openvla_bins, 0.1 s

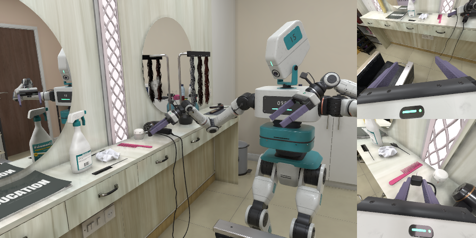R -157 73 1569, -81 59 -6, -21 -20 96, 39. L 424 5 1115, -76 63 17, 4 -21 98, 128. Base. Camera 1332, -5 -98 -21

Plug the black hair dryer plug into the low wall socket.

139 130 118 117 118 125 57 128 128 128 128 128 128 255 128 128 128
